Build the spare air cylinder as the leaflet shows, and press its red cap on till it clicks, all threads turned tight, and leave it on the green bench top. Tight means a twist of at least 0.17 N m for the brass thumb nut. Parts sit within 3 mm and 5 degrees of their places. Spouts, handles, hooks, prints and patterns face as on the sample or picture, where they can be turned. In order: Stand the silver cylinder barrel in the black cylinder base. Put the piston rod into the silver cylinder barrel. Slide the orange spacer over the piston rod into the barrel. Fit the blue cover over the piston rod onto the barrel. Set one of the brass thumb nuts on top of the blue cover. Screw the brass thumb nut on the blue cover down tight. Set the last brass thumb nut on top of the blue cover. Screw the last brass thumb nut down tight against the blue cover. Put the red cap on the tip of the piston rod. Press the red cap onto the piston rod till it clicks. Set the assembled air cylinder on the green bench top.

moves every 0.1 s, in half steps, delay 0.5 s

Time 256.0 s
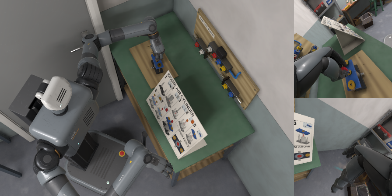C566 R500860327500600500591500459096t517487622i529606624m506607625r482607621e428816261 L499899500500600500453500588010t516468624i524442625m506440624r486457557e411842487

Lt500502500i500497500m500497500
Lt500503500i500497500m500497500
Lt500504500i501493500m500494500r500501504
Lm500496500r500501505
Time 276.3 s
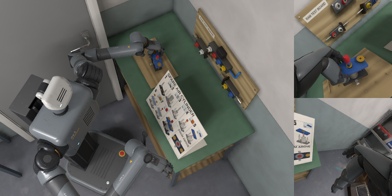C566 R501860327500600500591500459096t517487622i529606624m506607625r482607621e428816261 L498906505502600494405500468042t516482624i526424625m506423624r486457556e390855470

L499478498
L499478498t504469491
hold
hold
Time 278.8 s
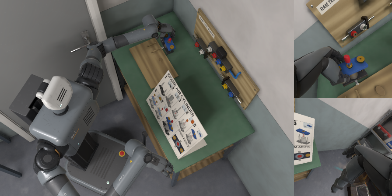C566 R501861327500600500591500459096t517487622i529606624m506607625r482607621e428816261 L518903536503600494410500457042t516482624i526423625m506423625r486457556e418851482

L498494497
hold
hold
hold
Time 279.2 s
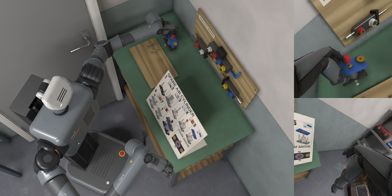C566 R501861327500600500591500459096t517487622i529606624m506607625r482607621e428816261 L523907542504600494411501455042t516482624i526424625m506423625r486457556e426851483

L499492498
hold
hold
hold
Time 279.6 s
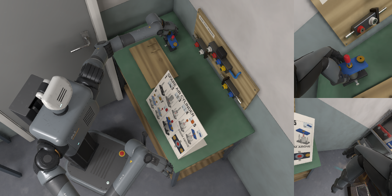C566 R501861327500600500591500459096t517487622i529606624m506607625r482607621e428816261 L523908542504600495411501455042t516482624i526423625m506424625r486457556e426851482

hold
L499490498
hold
hold
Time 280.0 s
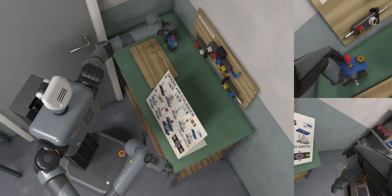C566 R501861327500600500591500459096t517487622i529606624m506607625r482607621e428816261 L523908542504600495411501455042t517482624i526423625m506424625r486457556e426851482

hold
L497500500499500498500
L495508503496500498500
L491510509493500497500
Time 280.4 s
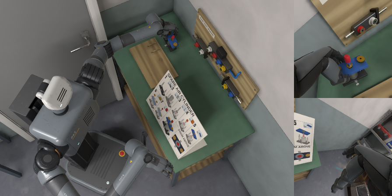C566 R501861327500600500591500459096t517487622i529606624m506607625r482607621e428816261 L523908542504600495411501455042t517482624i526423625m506424625r486457556e426851482

L490504514492500496500
L490504517492500496500
L490506517492498496500
L489508515491498494500
L489508513492500496500
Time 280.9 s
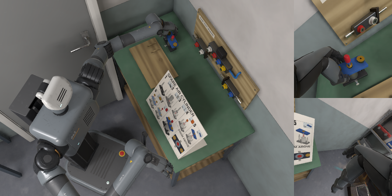C566 R501861327500600500591500459096t517487622i529606624m506607625r482607621e428816261 L522909542504600493411501455042t517482624i526423625m506424625r486457556e427851482

L493502507496500498500t503470492i499514498m500515496
L497498502
hold
hold
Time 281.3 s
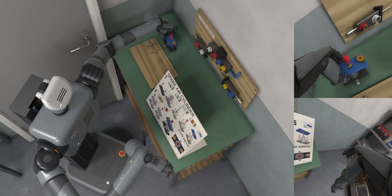C566 R501861327500600500591500459096t517487622i529606624m506607625r482607621e428816261 L521912546507599487411501455042t516482624i526424625m506424625r486457556e430850482

L498498501
L497502502t503472492m500514495
hold
hold
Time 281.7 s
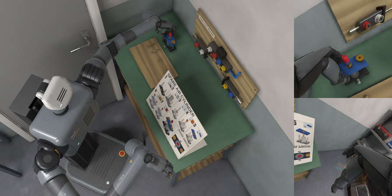C566 R501861327500600500591500459096t517487622i529606624m506607625r482607621e428816261 L520914548509598483411501455042t516482624i526423625m506423625r486457556e433850482

L497502500t501486497i500507499m500507498
Lt500500501i500501500m500500501
Lt500501500i500499500m500499500
Lt500501500i500498500m500498500
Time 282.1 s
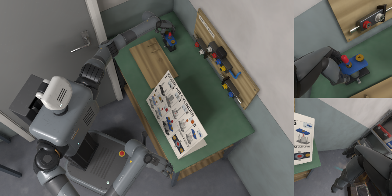C566 R501861327500600500591500459096t517487622i529606624m506607625r482607621e428816261 L520914548510598484411501455042t516482624i526423625m506423625r486457556e433850482

Lt500501500i500498500
Lt500502500i500498500m500498500
L500500500t500508500i501492500m500492500r500501504
Lt501510500i501491500m500490500r500501505
Lt501507500i501494500m500493500r500500506
Li500499500m500499500r500501506
hold
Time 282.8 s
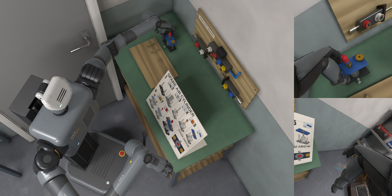C566 R501861327500600500591500459096t517487622i529606624m506607625r482607621e428816261 L519914548509598484411501455048t516485624i527420625m506420625r486457556e433850482

Lr500501504
hold
hold
hold
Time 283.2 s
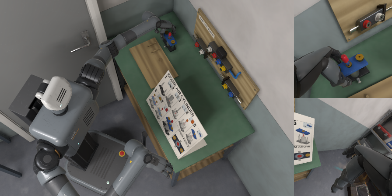C566 R501861327500600500591500459096t517487622i529606624m506607625r482607621e428816261 L519915548509598484411501455065t517493624i527412625m506411625r487458562e433850482

L500500500
L500502500
L501502502
hold
L500500500
hold
L499496498
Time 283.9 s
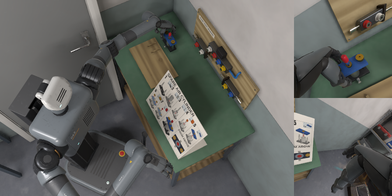C566 R501861327500600500591500459096t517487622i529606624m506607625r482607621e428816261 L519915548509598484411501455064t517494624i527413625m506413625r487459567e434850482

L500476500
L498454501
L498440501
L497436500
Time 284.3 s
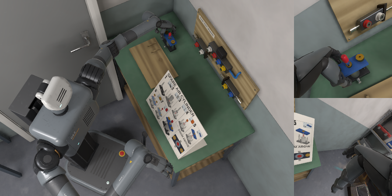C566 R501861327500600500591500459096t517487622i529606624m506607625r482607621e428816261 L520915548509598484411501455064t517494624i527413625m506413625r487459567e434850482

L495436496
L487440489503502500500
L470446472508502504500
L450454455513500508500e408496499
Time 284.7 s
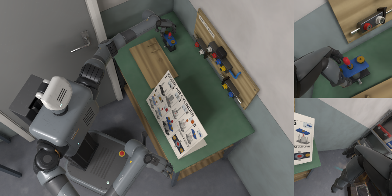C566 R501861327500600500591500459096t517487622i529606624m506607625r482607621e428816261 L519910548509598484411501455064t517494624i527413625m506413625r487459567e432849483

L442458446514500510500
L440460444514500510500
L449468453511500509500
L463476465507502507500
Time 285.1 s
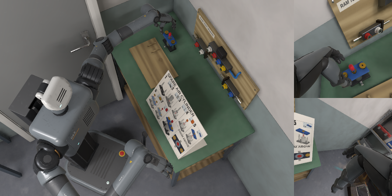C566 R501861327500600500591500459096t517487622i529606624m506607625r482607621e428816261 L518897548509598485411501455064t517494624i527413625m506413625r487459567e425846485

L482488481503502505500
L494498495
hold
L500500500500500500500
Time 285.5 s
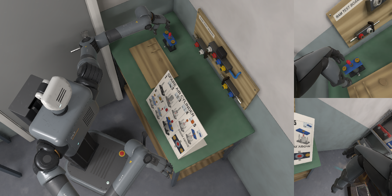C566 R500860327500600500591500459096t517487622i529606624m506607625r482607621e428816261 L506887538503600496411501454064t517494624i527413625m506413625r487459567e405845484

hold
hold
L500500500
hold
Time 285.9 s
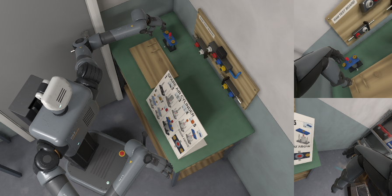C566 R500860327500600500591500459096t517487622i529606624m506607625r482607621e428816261 L500884533500600500411500455064t517494624i527413625m506413625r487459567e399844482

hold
hold
hold
hold
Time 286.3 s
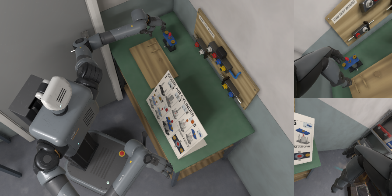C566 R500860327500600500591500459096t517487622i529606624m506607625r482607621e428816261 L500884533500600500411500455064t517494624i527413625m506413625r487459567e399844482

hold
hold
hold
hold
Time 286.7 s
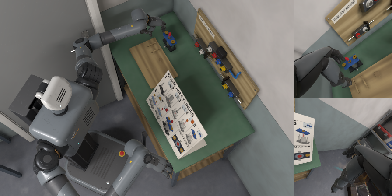C566 R501860327500600500591500459096t517487622i529606624m506607625r482607621e428816261 L501884533500600500411500455064t517494624i527413625m506413625r487459567e399844482

hold
hold
hold
hold
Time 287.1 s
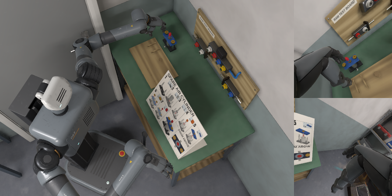C566 R501860327500600500591500459096t517487622i529606624m506607625r482607621e428816261 L501884533500600500411500455064t517494624i527413625m506413625r487459567e399844482

done
